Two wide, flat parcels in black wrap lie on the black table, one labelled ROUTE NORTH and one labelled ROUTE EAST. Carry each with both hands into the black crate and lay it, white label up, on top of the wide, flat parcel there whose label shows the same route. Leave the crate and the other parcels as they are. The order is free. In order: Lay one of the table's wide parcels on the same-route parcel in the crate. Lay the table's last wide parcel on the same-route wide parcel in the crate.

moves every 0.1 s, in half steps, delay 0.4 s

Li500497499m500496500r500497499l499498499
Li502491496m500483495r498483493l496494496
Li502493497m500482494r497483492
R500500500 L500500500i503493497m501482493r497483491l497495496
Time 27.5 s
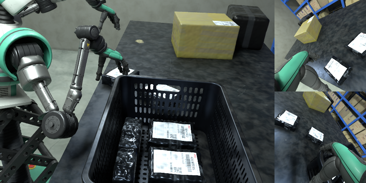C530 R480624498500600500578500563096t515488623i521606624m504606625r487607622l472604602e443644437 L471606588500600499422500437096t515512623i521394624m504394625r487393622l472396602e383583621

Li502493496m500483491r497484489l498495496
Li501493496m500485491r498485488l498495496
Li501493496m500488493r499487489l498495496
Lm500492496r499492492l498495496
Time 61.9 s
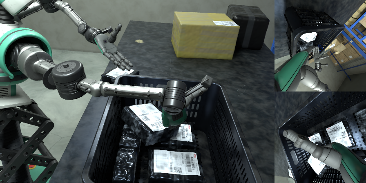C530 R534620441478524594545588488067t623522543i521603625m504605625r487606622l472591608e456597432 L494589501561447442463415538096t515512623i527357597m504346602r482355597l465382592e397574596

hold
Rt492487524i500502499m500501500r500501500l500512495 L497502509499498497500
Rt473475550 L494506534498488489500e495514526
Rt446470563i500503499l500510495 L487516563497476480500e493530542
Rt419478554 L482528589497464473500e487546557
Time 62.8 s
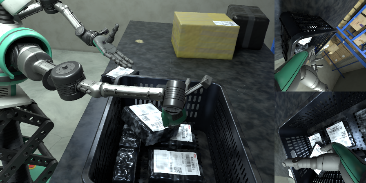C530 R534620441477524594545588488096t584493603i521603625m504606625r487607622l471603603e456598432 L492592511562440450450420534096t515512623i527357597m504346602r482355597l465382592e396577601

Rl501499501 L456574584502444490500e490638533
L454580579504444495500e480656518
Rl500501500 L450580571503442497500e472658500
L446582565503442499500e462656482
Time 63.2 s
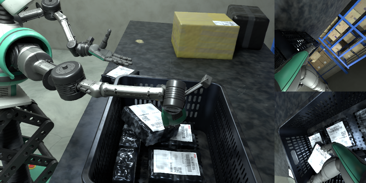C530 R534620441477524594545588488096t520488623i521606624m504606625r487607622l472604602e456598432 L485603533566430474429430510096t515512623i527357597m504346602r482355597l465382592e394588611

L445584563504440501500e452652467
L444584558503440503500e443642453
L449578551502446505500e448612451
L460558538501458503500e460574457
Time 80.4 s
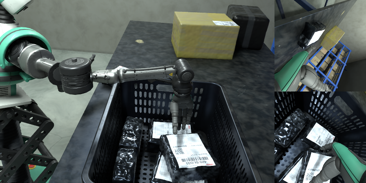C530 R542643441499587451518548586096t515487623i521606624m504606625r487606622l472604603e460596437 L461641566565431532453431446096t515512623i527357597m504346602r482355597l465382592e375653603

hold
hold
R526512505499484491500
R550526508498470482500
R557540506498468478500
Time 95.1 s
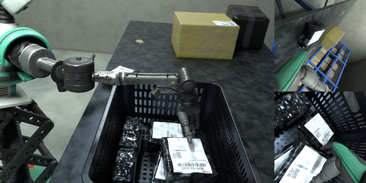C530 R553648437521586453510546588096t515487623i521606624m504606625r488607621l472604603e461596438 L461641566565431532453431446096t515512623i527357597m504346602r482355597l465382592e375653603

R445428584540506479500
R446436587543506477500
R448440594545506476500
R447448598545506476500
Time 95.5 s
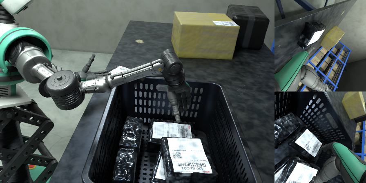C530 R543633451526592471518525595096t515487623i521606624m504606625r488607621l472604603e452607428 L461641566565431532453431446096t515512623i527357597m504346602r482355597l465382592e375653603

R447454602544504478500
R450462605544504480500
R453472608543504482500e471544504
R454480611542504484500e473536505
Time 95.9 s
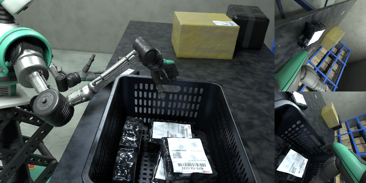C530 R532618471542591497524492597096t515487623i521606624m504606625r488607621l472604603e443620424 L461641566565431532453431446096t515512623i527357597m504346602r482355597l465382592e375653603

R457488614538504489500
R459494617537502492500
R463504616533500497500
R465514617529500502500
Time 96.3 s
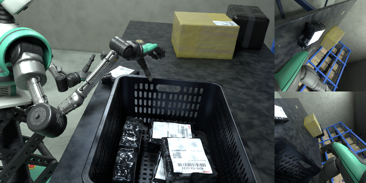C530 R522609494556580523524458588096t515487623i521606624m504606625r488607621l472604603e436632425 L461641566565431532453431446096t515512623i527357597m504346602r482355597l465382592e375653603

R469522619525498507500
R471528617523498513500
R476536617517496517500
R478542616514494520500e562508557
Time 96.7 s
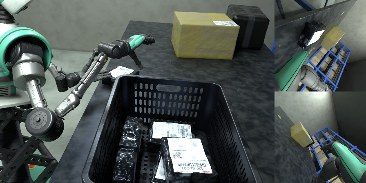C530 R513607519561568541523435573096t515487623i521606624m504606625r488607621l472604603e435636426 L461641566565431532453430446096t515512623i527357597m504346602r482355597l465382592e375653603

R484550611510494525500e558526573
R487556608504494529500e550538589
R488560607498492533500e542542599
R490562607496490535500
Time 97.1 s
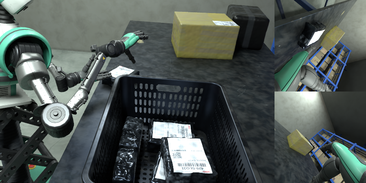C530 R506613545554565553529426561096t515487623i521606624m504606625r488607621l472604603e446634432 L461641566565431532453430446096t515512623i527357597m504346602r482355597l465382592e375653603

R493570606490488537500 L500500500
R493574604485488539500
R496576603480488544500
R496580601475486544500
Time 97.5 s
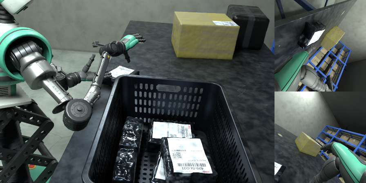C530 R502624569537573558541431560096t515487623i521606624m504606625r488607621l472604603e456641451 L461641566565431532453430446096t515512623i527357597m504346602r482355597l465382592e375653603

R497580599468484541500
R497578595459484536500
R495566588452486527500
R492554574447486517500
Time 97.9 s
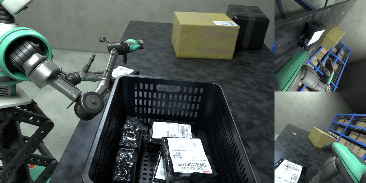C530 R499639591509585553552451570096t515487623i521606624m504606625r488607621l472604603e462646474 L461641566565431532453430446096t515512623i527357597m504346602r482355597l465382592e375653603

R492534550455490507500
R494518528468494499500
R497508509482496496500
hold
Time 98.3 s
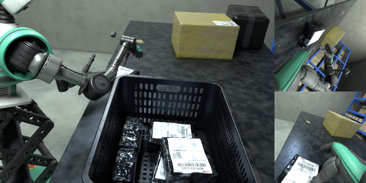C530 R497655611480594526552487585096t515487623i521606624m504606625r488607621l472604603e465638503 L461641566565431532453430446096t515512623i527357597m504346602r482355597l465382592e375653603

R501502498
hold
hold
hold
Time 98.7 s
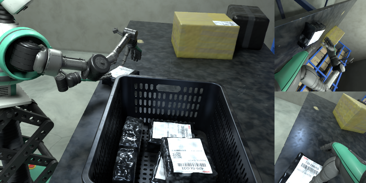C530 R495660618477597501547510588096t515487623i521606624m504606625r488607621l472604603e463627520 L461641566565431532453430446096t515512623i527357597m504346602r482355597l465382592e375653603

Re506492496
R500498500e515478488
Re521466484
Re523460485
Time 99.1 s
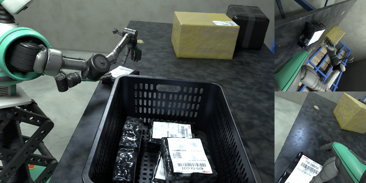C530 R496660618478598501547510588096t515487623i521606624m504606625r488607621l472604603e463627520 L461641566565431532453430446096t515512623i527357597m504346602r482355597l465382592e375653603

Re520458486
Re517460489
Re512458492
Re509456493
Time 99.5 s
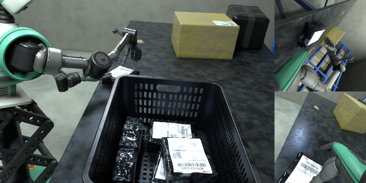C530 R495660618478598501547510588096t515487623i521606624m504606625r488607621l472604603e465623518 L461641566565431532453431446096t515512623i527357597m504346602r482355597l465382592e375653603

Re508456496
R501500498e505458498
Re502456501
Re499456504
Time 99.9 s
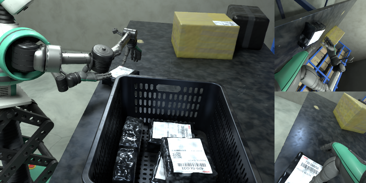C530 R495660618478598501547510588096t515487623i521606624m504606625r488607621l472604603e469614516 L461641566565431532453430446096t515512623i527357597m504346602r482355597l465382592e375653603

R500498500e496458505
Re495460507
Re493462508
hold
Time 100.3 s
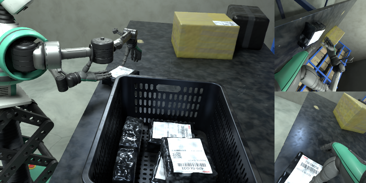C530 R496660618478598501547510588096t515487623i521606624m504606625r488607621l472604603e470604516 L461641566565431532453431446096t515512623i527357597m504346602r482355597l465382592e375653603

hold
Re497494501
hold
R500498500
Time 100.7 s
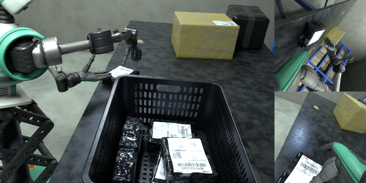C530 R496660618478597501547510588096t515487623i521606624m504606625r488607621l472604603e469596517 L461641566565431532453430446096t515512623i527357597m504346602r482355597l465382592e375653603

Rt513503501i500499500m500493500r500493500l500495503
Rt520502500i501499500m500485501r499489502l498489505
Rt520502499m500486500r499489501l496489505
Rt518501498i501504499m500490500r500491500
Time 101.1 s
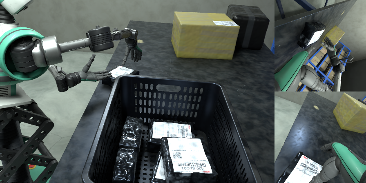C530 R496660618478597501547510588096t515487623i521606624m504606625r488607621l472604603e469594518 L461641566565431532453431446096t515512623i527357597m504346602r482355597l465382592e375653603

Rt516500497m500496499r500494499l498501500
Rt514500497
Rt517501495i500501500l499503499
Rt518502493r500499500l500499500
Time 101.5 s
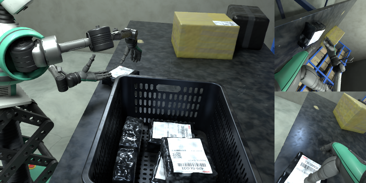C530 R496660618478597501547510588093t533489623i521601626m504593626r487596623l471592608e469594518 L461641566565431532453430446096t515512623i527357597m504346602r482355597l465382592e375653603

Rt518502492
Rt516502492i500498500l500498501
Rt513502493l501495501
Rt513502492i500497500l501496501
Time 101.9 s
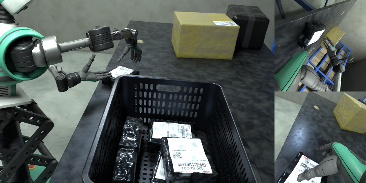C530 R496660618478597501547510588093t553490619i522605624m504589625r487591622l469592608e469594518 L461641566565431532453430446096t515512623i527357597m504346602r482355597l465382592e375653603

Rt514503491i499494501
Rt506501496l501499499
Rt513505489i500493501l501498500
Rt514506488i500494500l501496500
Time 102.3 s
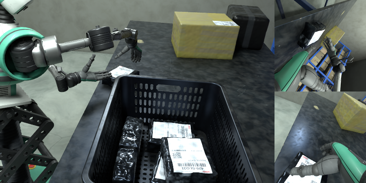C530 R496660618478597501547510588089t575493609i522603625m504589625r487590622l469589609e469594518 L461641566565431532453430446096t515512623i527357597m504346602r482355597l465382592e375653603

Rt513505488i500495500l501494500
Rt511505487i500496499
Rt511506486l501495500
Rt510506485i500499500
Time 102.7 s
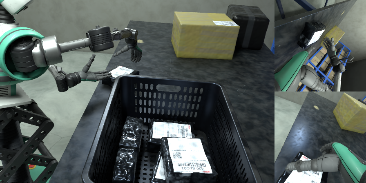C530 R496660618478597501547510588082t589496600i521596626m504589625r487590622l471585609e469594518 L461641566565431532453430446096t515512623i527357597m504346602r482355597l465382592e375653603

Rt509507486l500498500
Rt508507485
Rt507507486
Rt506508484
